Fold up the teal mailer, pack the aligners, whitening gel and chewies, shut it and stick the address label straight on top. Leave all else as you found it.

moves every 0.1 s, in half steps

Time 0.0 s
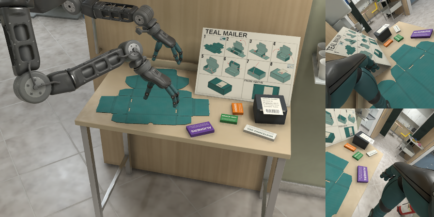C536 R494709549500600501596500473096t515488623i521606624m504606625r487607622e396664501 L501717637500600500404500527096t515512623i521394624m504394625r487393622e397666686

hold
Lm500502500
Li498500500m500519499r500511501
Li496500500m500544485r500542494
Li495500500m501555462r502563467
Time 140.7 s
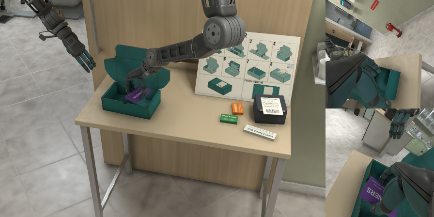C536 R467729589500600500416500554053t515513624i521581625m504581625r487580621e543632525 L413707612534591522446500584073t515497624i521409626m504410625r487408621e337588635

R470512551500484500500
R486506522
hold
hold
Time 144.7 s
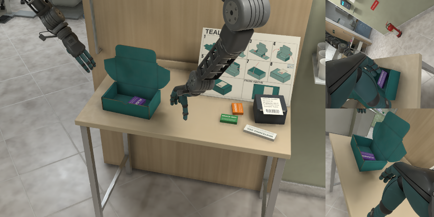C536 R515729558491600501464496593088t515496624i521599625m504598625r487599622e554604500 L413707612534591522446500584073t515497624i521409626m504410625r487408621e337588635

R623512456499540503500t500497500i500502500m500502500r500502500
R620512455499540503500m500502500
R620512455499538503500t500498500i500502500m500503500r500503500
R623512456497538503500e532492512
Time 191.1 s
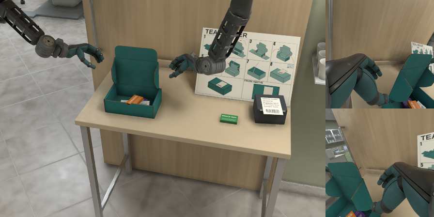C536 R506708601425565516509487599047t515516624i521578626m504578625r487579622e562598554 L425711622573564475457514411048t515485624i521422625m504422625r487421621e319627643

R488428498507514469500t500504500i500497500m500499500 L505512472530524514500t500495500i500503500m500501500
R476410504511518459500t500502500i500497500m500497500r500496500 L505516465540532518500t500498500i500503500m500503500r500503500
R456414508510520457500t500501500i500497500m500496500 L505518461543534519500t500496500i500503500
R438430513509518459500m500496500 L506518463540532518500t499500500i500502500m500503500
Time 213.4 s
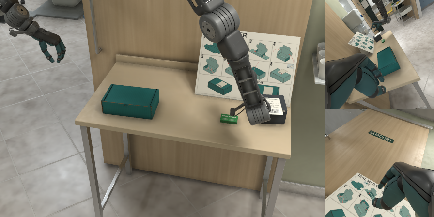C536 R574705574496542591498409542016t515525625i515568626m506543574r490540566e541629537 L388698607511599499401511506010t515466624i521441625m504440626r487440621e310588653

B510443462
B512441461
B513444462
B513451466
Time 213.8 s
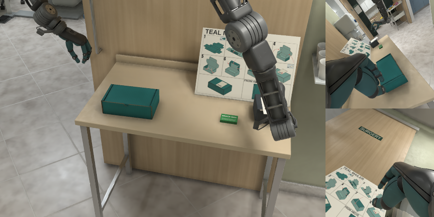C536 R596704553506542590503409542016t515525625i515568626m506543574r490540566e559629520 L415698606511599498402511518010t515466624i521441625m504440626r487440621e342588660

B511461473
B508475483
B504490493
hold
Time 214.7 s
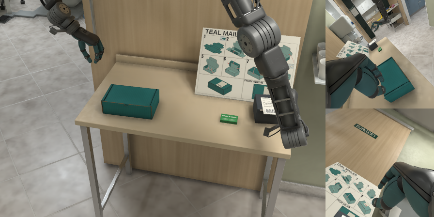C536 R603704545510542590505409542016t515525625i515568626m506543574r490540566e567629511 L424698605510599498403511522010t515466624i521441625m504440626r487440621e358588663

R500504500e500504500 L500504500
R500514500e500514500 L500514500e500514500
R500530500e500530500 L500530500e500530500
R500546500e495550511 L500544500e500544500
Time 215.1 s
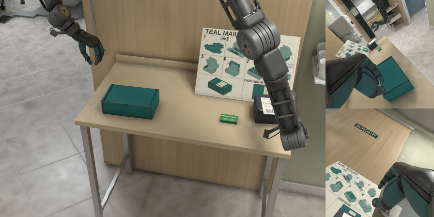C536 R603708545510542590505409542016t515525625i515568626m506543574r490540566e567632511 L424701605510599498403511522010t515466624i521441625m504440626r487440621e358592663

R500556500e488572532 L500556500e501552497
R500550500e491562523 L500550500e501548497
R501546502e496552512 L500544500e500544500
R502542499e499544503 L501542497e500542500
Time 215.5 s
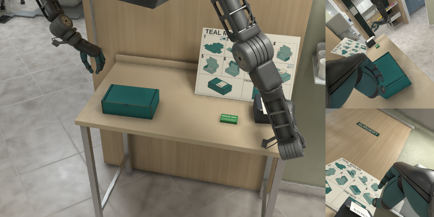C536 R603718545509542590505409542016t515525625i515568626m506543574r490540566e565645516 L424712605510599498403511522010t515466624i521441625m504440626r487440621e358602663

R500540500e501538494 L500540500e500540500
R500540500e503536493 L501538502e500540500
R501540497e501538494 L500540500e501540502
R500536500e506526481 L500536500e499536503
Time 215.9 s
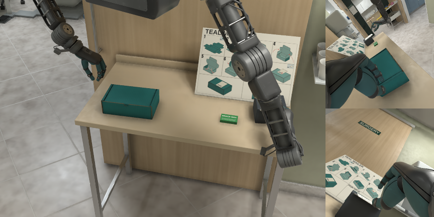C536 R603727545510542590504409542016t515525625i515568626m506543574r490540566e565654515 L425721605510599498403511522010t515466624i521441625m504440626r487440621e358611663

R500522500e513506467 L498522501e499524503
Re510496479
L500500500
hold
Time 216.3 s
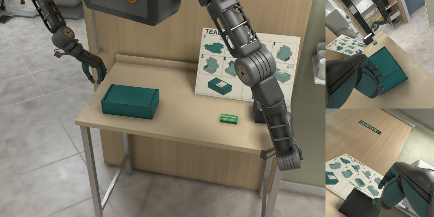C536 R603729545510542590504409542016t515525625i515568626m506543574r490540566e567654511 L425723605510599498403511522010t515466624i521441625m504440626r487440621e358613663

hold
hold
R501504504
R502508513
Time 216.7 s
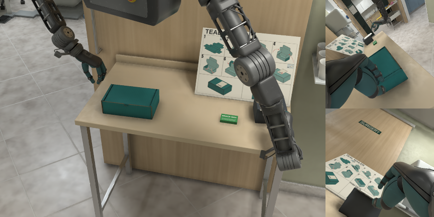C536 R603730545510542590504409542016t515525625i515568626m506543574r490540566e567655512 L425723605510599498403511522010t515466624i521441625m504440626r487440621e358614663

R501512523
R503514529t500501500
R504514531
R503512529i500499500
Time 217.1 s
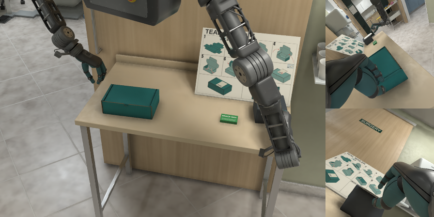C536 R604733551509542590505409542015t515525625i515568626m506543574r490540566e566657515 L424723605510599498403511522010t515466624i521441625m504440626r487440621e358614663

R502508528
R501504523t500502499i500498499
R504502519t501507498i501493498m500500499r500500499
R503500515t500506500i500495500m500501500r500500499
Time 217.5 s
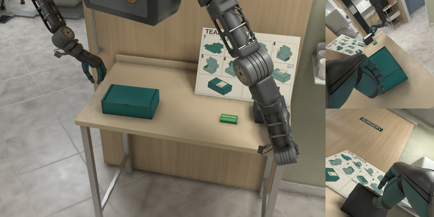C536 R604734556509542590505409542011t515528624i515565625m506543574r490540566e567657516 L424723605510599498403511522010t515466624i521441625m504440626r487440621e358614663

R502500511t500503500i500498500m500500499
R501500504i500499501m500500501r500500501
Rt500501500i500498500r500500501
Rt500503499i500496499m500500499r500500499
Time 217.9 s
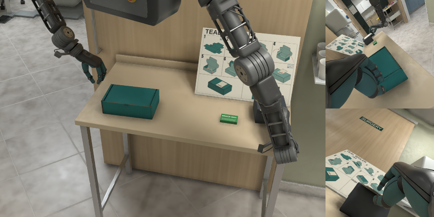C536 R605734557510542590505409542006t515532624i516562625m506543574r490540566e568657516 L424723605510599498403511522010t515466624i521441625m504440626r487440621e358614663

Rt499503500i500497500m500500499r499500500
Rt500502499i501497499r500500499
Rt500506498i501493498m500500498r500500498
Rt500500501i500499500m500500501r501500500
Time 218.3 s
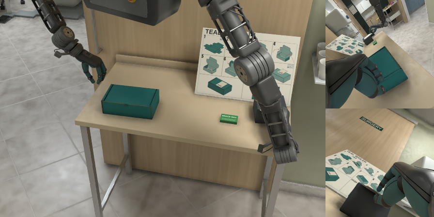C536 R604734557510542590505409542000t515536623i516557624m506543573r490540565e568657516 L424723605510599498403511522010t515466624i521441625m504440626r487440621e358614663

Rt500504499i500496499m500500499r500500499
Rt501508498i501493498m500500497r500500497
Rt500499500i500502500m500500501r500500501
Rt500502500i500499500m500500501r500500501
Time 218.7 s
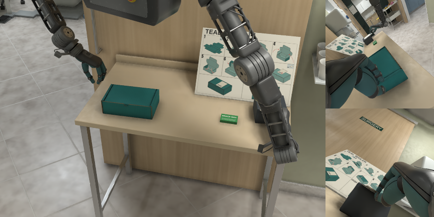C536 R605734557510542590505409542000t516539623i517554624m506543571r490540563e568657516 L424723605510599498403511522010t515466624i521441625m504440626r487440621e358614663

Rt501507498i501493498m500500498r500501499
Rt501510497i501491497r500500497
Rt501509497i502491497m500500497r500500497
Rm500500497r500500497
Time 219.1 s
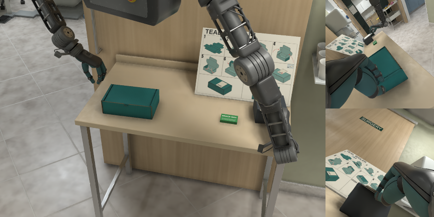C536 R605734557510542590505409542000t516541623i517553624m506544570r490540562e568657516 L424723605510599498403511522010t515466624i521441625m504440626r487440621e358614663

R499498498m500500497
R498496494t500509497i501491496m500500497r500501497
R497492485m500500497
R496484473m500500497r500501497
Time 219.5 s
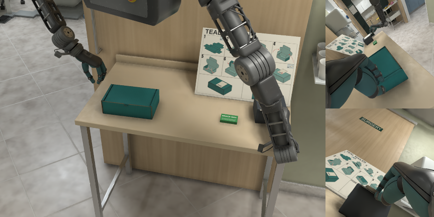C536 R604733557510542590505409541000t515541623i517553624m507544566r490541558e568656514 L425723606510599498403511522010t515466624i521441625m504440626r487440621e358614663

R496466459t501508497i502490496
R495446455m500501498r500501498
R493422458r500501499
R484408463i501491497
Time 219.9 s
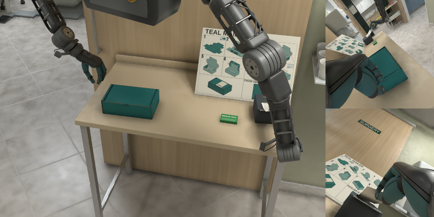C536 R603722548510542590505409542000t515542623i517552624m507545563r490543556e573642502 L424723606510599498403511522010t515466624i521441625m504440626r487440621e358614663

R461418478
R434440499501502502500
R404468523t502509497
R385486533502502503500
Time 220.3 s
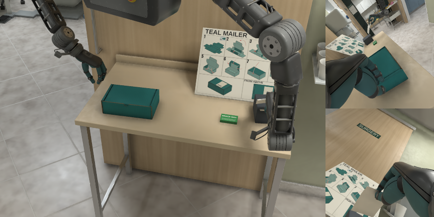C536 R591709547511543590506410543000t515541623i517552624m507545563r490543556e579624495 L425723605510599498403511522010t515466624i521441625m504440626r487440621e358614663

R376496542504502502500e493496493
R374498543502502503500e484510491
R375500545501502502500
R374500543501502502500
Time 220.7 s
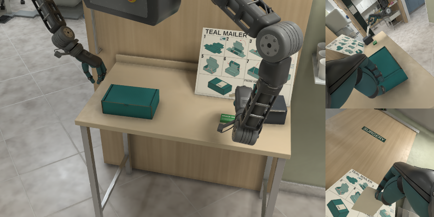C536 R565708556512542590508410542000t515541623i517552624m507545563r490543556e576625493 L425723605510599498403511522010t515466624i521441625m504440626r487440621e358614663

R373500541501502502500
R376498542501502502500
R376498542499502503500
R376500542
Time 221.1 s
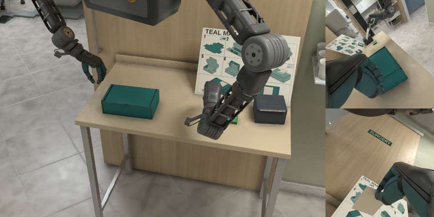C536 R538708564514542590510409541000t515541623i517552624m507545563r490543556e565632489 L424723605510599498403511522010t515466624i521441625m504440626r487440621e358614663

R376500542501500502500
R374498543502502503500
R374498543e425546503
R376500542499502503500e424546509
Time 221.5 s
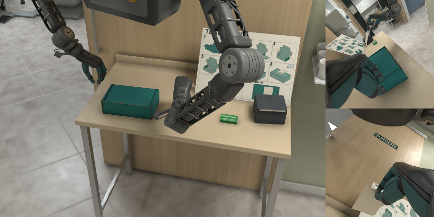C536 R512708573515542590513409540000t515541623i517552624m507545563r490543556e549641488 L424723605510599498403510522010t515466624i521441625m504440626r487440621e358614663

R379502542499502503500
R377506543499502503500
R376510542499502503500
R377516541499502503500
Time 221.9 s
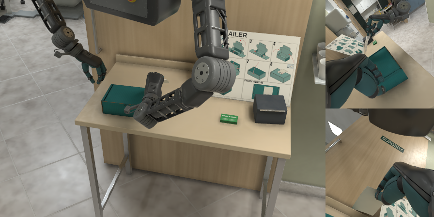C536 R486709582516542589515410540000t515541623i517552624m507545563r490543556e530650492 L424723605510599498403511522010t515466624i521441625m504440626r487440621e358614663

R384520539
R392522538501500502500
R418518529
R445512519499500503500
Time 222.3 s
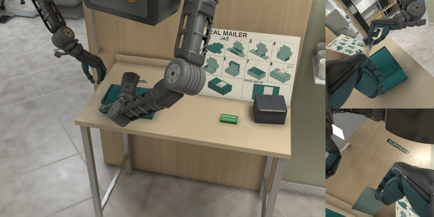C536 R463713590517541590517409539000t515541623i517552624m507545563r490543556e511657502 L424723606510599498403510522010t515466624i521441625m504440626r487440621e358614663

R476506507498500501500
R494502502
hold
hold
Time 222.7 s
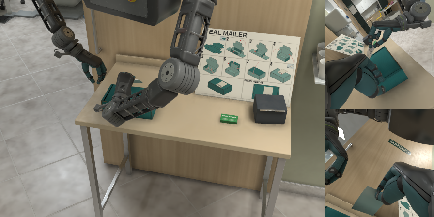C536 R460714591517542589517410539000t515541623i517552624m507545563r490543556e508658504 L425723605510599498403511522010t515466624i521441625m504440626r487440621e358614663

R500502500
R499504498
R499508498500502500500
R499510498 L502500499
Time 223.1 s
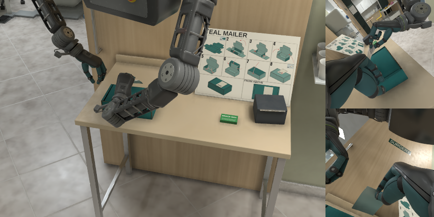C536 R460715591517542589517410539000t515541623i517552624m507545563r490543556e508658504 L425723605510599498403511522010t515466624i521441625m504440626r487440621e358614663

R499512498 L509500499
R499514496 L522500500
R500516493500502500500 L548500499
R499518491 L574502498
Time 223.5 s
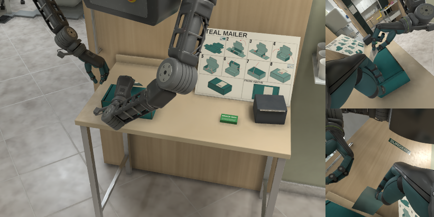C536 R460717590518542589518410539000t515541623i517552624m507545563r490543556e506659506 L429724605510599498403510522010t515466624i521441625m504440626r487440621e358616663

R498520489 L598504498
R498524487 L610504497
R497524485 L611502496
R496524488 L601502496
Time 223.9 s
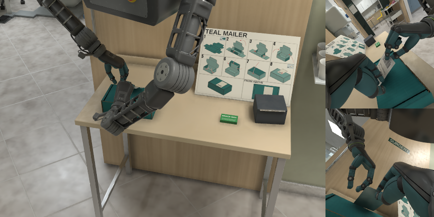C536 R459722587518542589518410539000t515541623i517552624m507545563r490543556e504660509 L451724605510599498403511522010t515466624i521441625m504440626r487440621e364631661

R496524488 L577502498
R498526489 L549502498
R497524492498500501500 L523500499
R498522494
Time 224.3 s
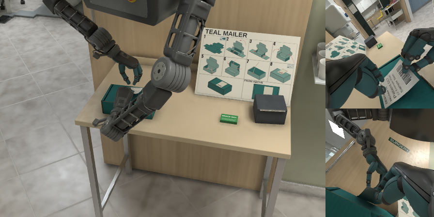C536 R459727585518542589518410539000t515541623i517552624m507545563r490543556e502662513 L463725604510599497403511522010t515466624i521441625m504440626r487440621e370640662

R498516494t503509497
R498512497
R499506498
R500502500
